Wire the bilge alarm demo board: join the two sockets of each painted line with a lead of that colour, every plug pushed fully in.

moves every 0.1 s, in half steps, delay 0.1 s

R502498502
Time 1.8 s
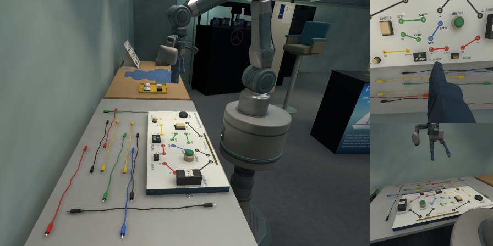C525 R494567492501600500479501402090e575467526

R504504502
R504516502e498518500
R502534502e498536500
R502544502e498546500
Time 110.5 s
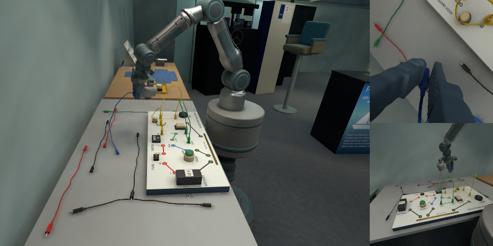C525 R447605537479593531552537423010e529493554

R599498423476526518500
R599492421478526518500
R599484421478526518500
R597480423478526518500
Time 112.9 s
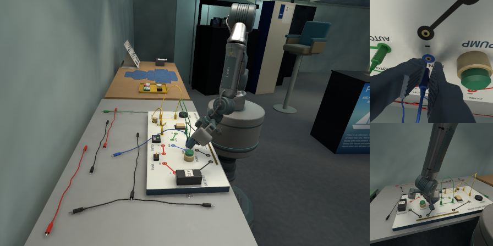C525 R514640482448585506484497401010e560499518

R502502498492500500500
R502504500
R502504502
R502504502
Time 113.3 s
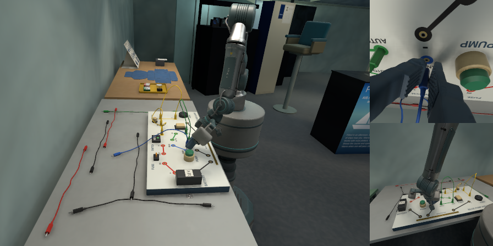C525 R514641482448585503484494401010e560499518

R502504502
R502504502
R502504502
hold
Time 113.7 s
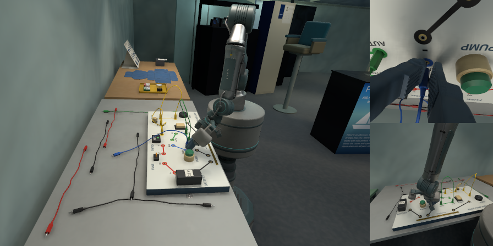C525 R514642482448585503484494401010e560500517

hold
hold
hold
R502504502
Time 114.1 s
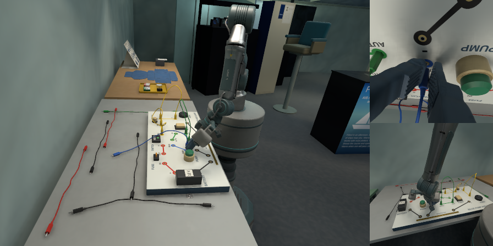C525 R514642482448585503484494401010e560500517

R502508502
hold
R502502502500500500508
hold
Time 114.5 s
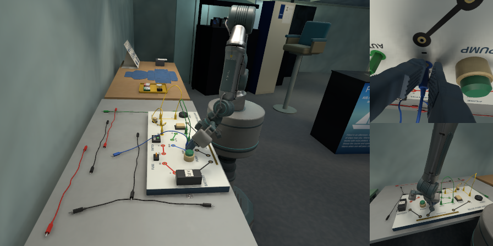C525 R514643482448585503484494401010e559500516

hold
R500498502
R500494502
R496478502502500496500
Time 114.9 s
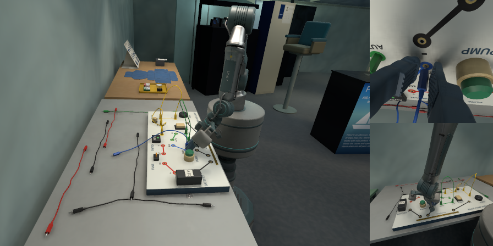C525 R514643482448585503484494401018e559501516

R490462502504500490500
R490456504504500488500
R492462506506500490500
R498480508506500492500
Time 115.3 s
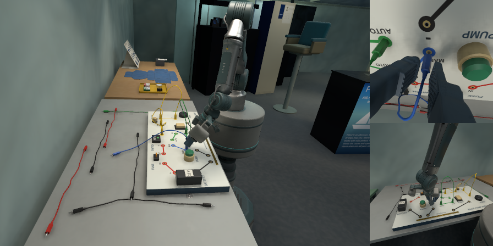C525 R512636482454588505484498401018e558497522

R500496510
R502500508500500498500
hold
hold
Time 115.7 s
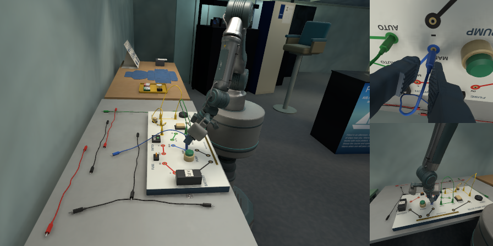C525 R511635484457590507484500401018e558495524

R502498500500500500482
hold
hold
R502498502
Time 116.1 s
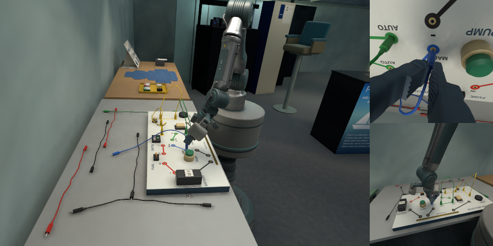C525 R511635483457590507484500401003e558495524

R502500504
R502506504
R502512502
R502518502
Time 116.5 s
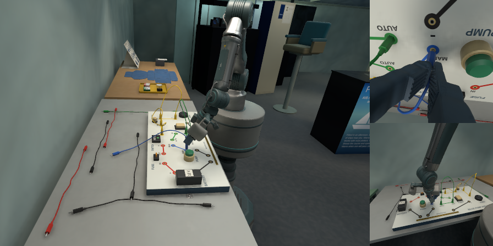C525 R511636483457590507484500401002e558495524

R500518504
R500518506502500500500
R500520506
R500522506
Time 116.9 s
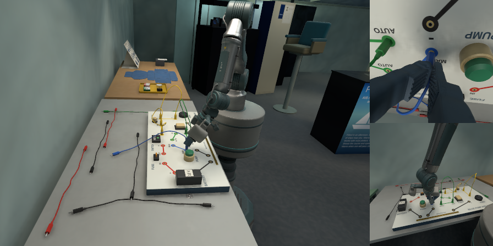C525 R512637483456590507484500401002e557496523

R498518506
R498516506
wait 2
R500508506
R502504506502500498518
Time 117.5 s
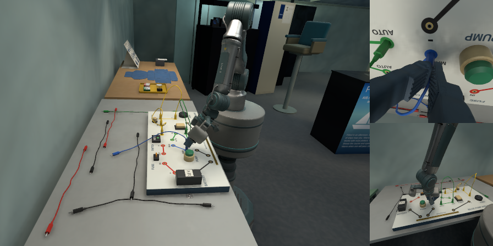C525 R512638483456589507484500401002e557497522

R502502506
hold
hold
R504498504500500500500
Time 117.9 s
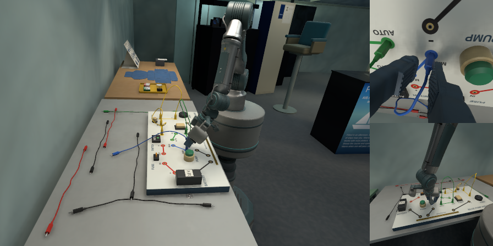C525 R512638483457590507484501401020e557497522

R518478496496496502500
R530454488492494504500
R516424488486504500500
R490412492482518496535
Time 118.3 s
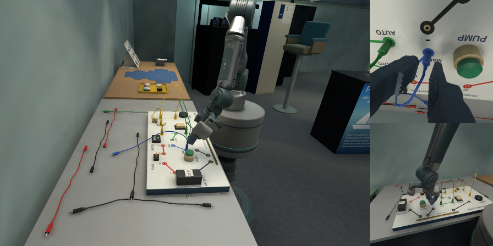C525 R516632481455589503487496401020e560494525

R454424497482534486500
R430448499482546478500
R420470499482548472500
R422482499482546470500
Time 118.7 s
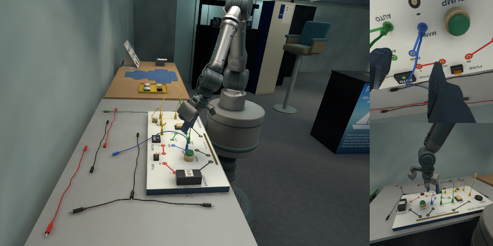C525 R505618480467594501459487410055e559488537

R426488499480544468500
R428492499476542468500
R430496497472538468500
R432498495468536468500
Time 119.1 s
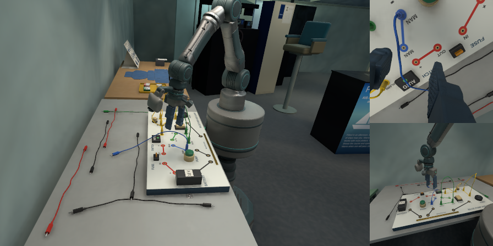C525 R488616480490599493430488430055e546491539

R434496493462534470500
R432494493458532472479
R432494493456532475500
R430494491456532477500
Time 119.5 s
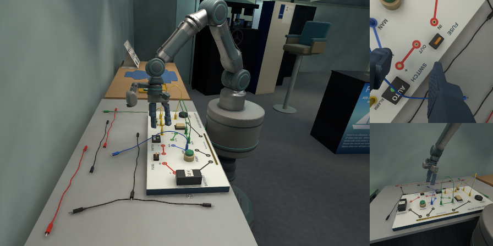C525 R473616479507594466412490453055e532495543

R428494491454530481500
R424496491450530485500
R422500493450534489500
R420508493452536493500
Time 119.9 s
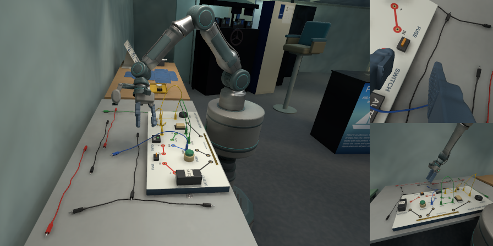C525 R457616477507576435403490478043e519502549

R418522493454538497500
R416536495456540501500
R420556497460544504500
R428574499466546506500
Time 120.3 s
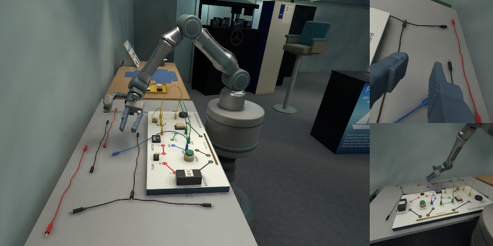C525 R438622476486551415401489510034e506513551

R444588499478544508500
R462588502486536506500
R482572500494522502500
R496552500498510500500
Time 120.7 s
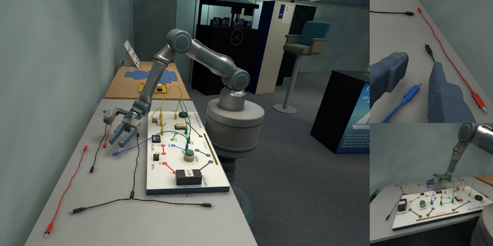C525 R426640476460538416408489539034e495530547

R502526498
hold
hold
hold
hold
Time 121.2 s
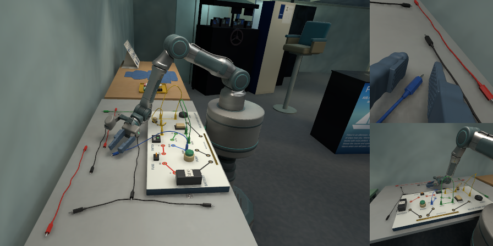C525 R426646476458537417409489541034e493536545

hold
hold
R504496500
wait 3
R504502502500498500494
R506510502
R504514502500498500500
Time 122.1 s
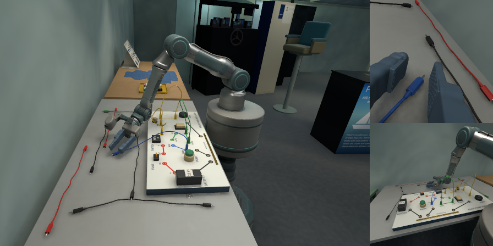C525 R426646475459538417409489540034e493536545

R502512502
R502508502
R502504502
R502502502
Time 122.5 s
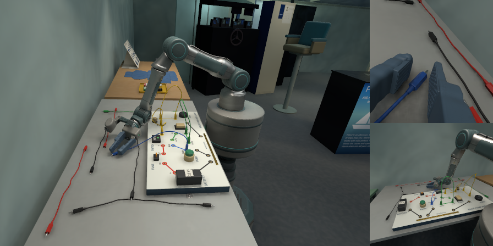C525 R426649476460538417409489539028e492539545

R502502502
R502502502
R502500500500500500489
R504502500
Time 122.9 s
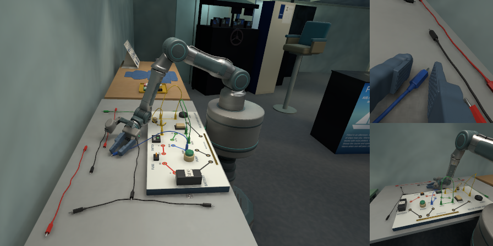C525 R426650476460538417409489539028e491540545

R508504498500500500485
hold
R506502500
R506502500502500500495
